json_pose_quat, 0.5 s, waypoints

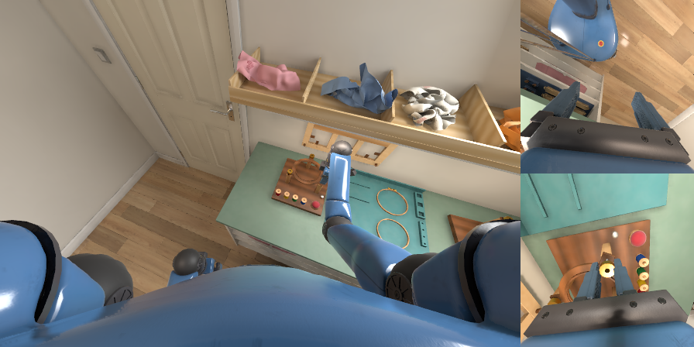R 556 -323 984, -1 0 -100, -93 38 1, 26. L 161 212 946, 0 0 -100, 0 100 0, 94. Base. Camera 100 0 1735, 55 0 -84, 0 -100 0
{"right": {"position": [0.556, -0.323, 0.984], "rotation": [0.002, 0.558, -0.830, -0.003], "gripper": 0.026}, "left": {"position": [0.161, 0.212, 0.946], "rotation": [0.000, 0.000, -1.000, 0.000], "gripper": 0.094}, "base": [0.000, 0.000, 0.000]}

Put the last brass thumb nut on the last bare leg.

{"right": {"position": [0.557, -0.324, 0.978], "rotation": [0.002, 0.557, -0.830, -0.003], "gripper": 0.017}}
